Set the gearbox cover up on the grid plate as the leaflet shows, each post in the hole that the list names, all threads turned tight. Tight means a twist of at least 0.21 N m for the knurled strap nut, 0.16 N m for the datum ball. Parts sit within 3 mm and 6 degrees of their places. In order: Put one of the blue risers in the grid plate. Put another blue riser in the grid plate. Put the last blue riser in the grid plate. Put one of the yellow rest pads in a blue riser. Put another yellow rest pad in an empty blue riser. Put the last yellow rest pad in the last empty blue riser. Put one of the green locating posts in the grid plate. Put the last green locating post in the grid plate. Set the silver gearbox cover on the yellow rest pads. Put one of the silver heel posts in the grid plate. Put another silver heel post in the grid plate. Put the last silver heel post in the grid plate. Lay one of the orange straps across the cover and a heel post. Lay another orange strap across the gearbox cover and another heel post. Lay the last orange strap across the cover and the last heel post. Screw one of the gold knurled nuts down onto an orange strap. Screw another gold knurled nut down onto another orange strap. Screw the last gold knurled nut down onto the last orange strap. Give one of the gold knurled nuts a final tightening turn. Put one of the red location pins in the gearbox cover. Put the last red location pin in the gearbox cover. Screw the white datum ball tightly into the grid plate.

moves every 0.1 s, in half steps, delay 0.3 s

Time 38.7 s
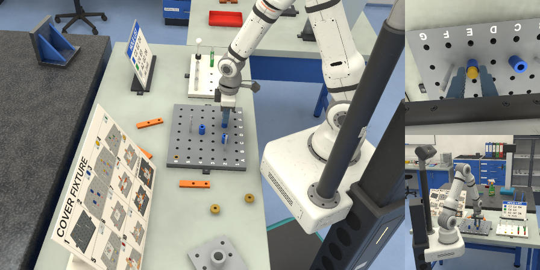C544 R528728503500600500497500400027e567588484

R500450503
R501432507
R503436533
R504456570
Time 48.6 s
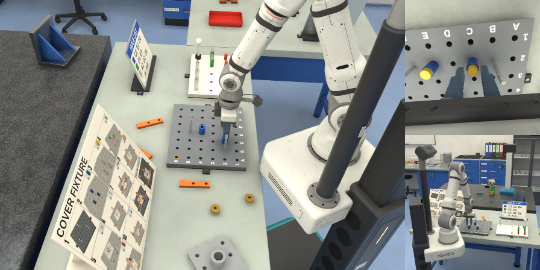C544 R528723484500600500497500400027e572584472

R506470618500500500503
R505484626
R505496629
R505504629
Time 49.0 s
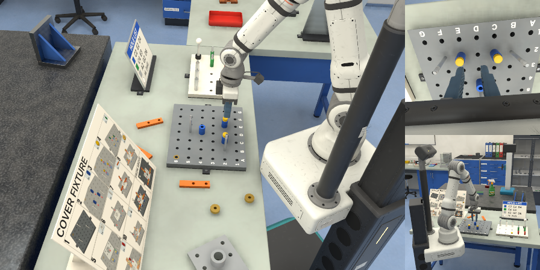C544 R528713503499600500497500400029e580581478

R505510629
R505514629
R505520626
R505526626
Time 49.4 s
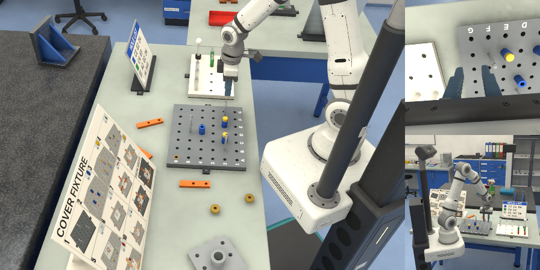C544 R529713530499600499497499400030e577585491

R505530626
R504536625
R504542616501500499500
R503546603
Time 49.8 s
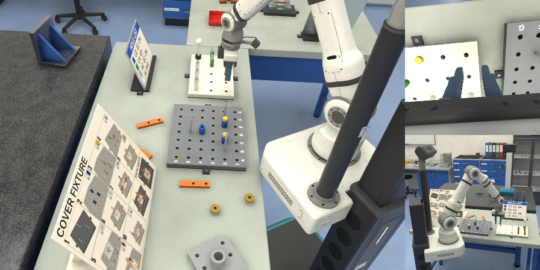C544 R531718557499600499497499400030e574594507

R503546579
R501544548
R501536521
R498524507
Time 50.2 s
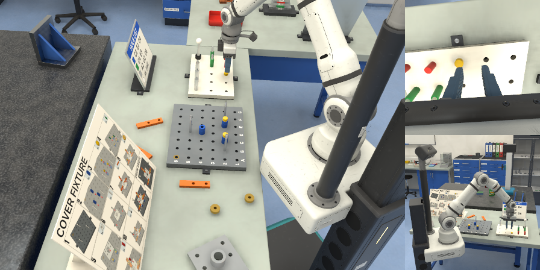C544 R532725577500600499497499400030e572603519

R499512501
hold
hold
hold
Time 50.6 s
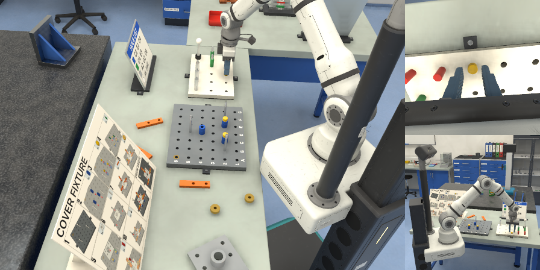C544 R532732582500600500497500400030e570610526

R500508500
R500514500500498500500
R500514500
R500510500
hold
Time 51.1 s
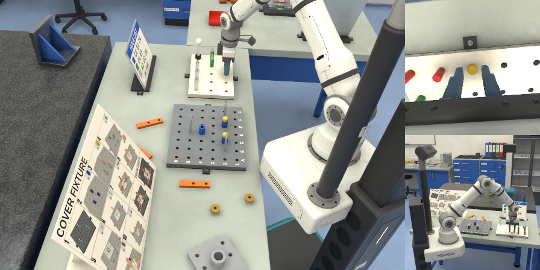C544 R532733582500600500497500400030e569611526

hold
R500500500500500500479
hold
hold
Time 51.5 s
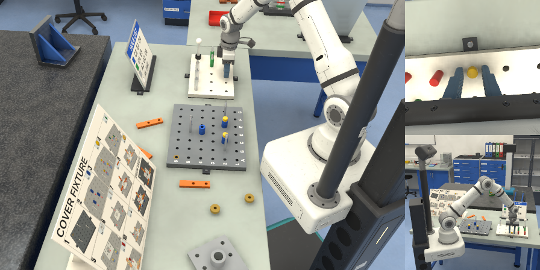C544 R532735582500600500498500400030e569612527

hold
hold
hold
hold
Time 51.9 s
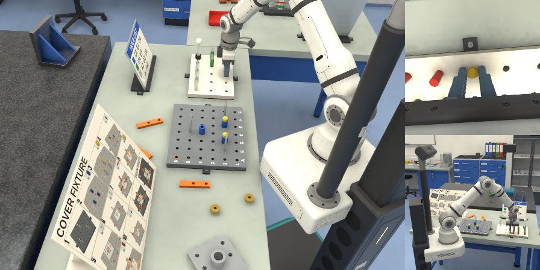C544 R532735582500600500498500400017e569612527

hold
R500486500
R500472500
R500462500
R499458496
R493454471
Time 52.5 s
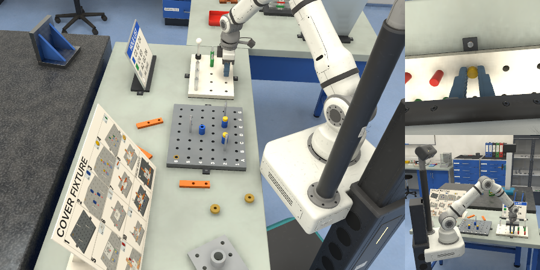C544 R532734582500600500498500400017e569610526

R485454443
R477460407
R470470386
R466478376
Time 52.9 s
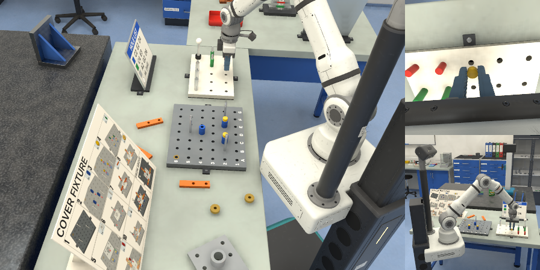C544 R531726580500600500498500400017e571606522

R467482373
R467486373
R467490373
R465494371
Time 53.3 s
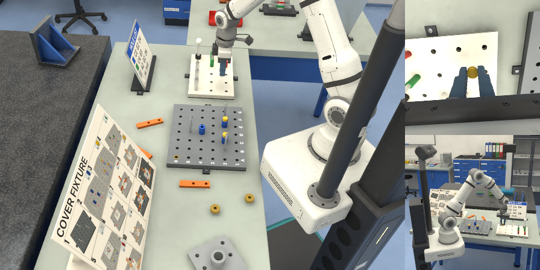C544 R525719557500600500498500400017e570596508

R465498371
R465502371
R466506376
R469512384
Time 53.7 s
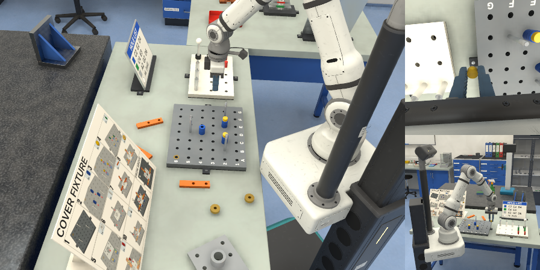C544 R518717530500600500498500400017e569590493

R473518400
R480524428
R487526460
R495522483
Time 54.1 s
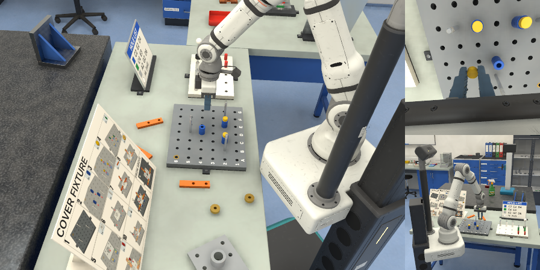C544 R510718501500600501498501400017e564588479

R499514496500502500500
hold
R500502500
hold
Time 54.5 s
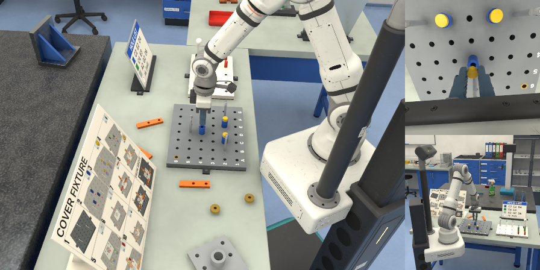C544 R508723494500600500498500400017e561590477

R500500500
hold
R500502500
R500506500
R501506499
R501504499
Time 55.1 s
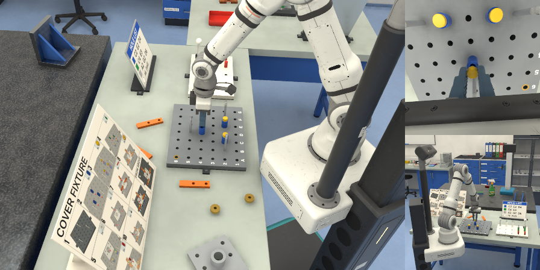C544 R508724494500600500497500400017e560590477

R500502500
R500502500
R500502500
R500504500
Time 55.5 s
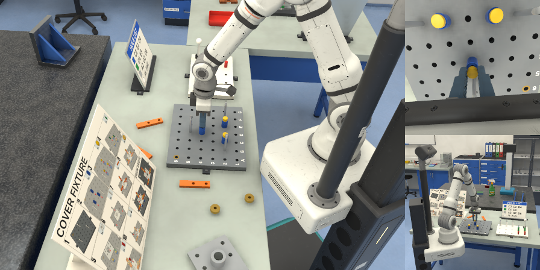C544 R508725493500600500497500400017e560591478

R500504500
R500504500
R500504500
R500504500
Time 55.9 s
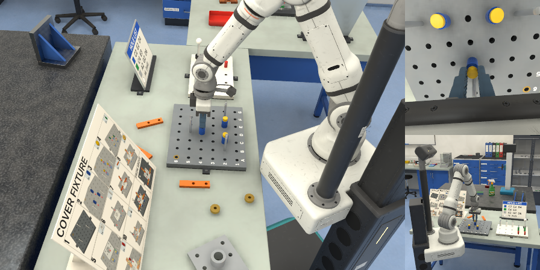C544 R508726494500600500497500400017e559591478

R500504500
R500504500
R500506500
R500506500
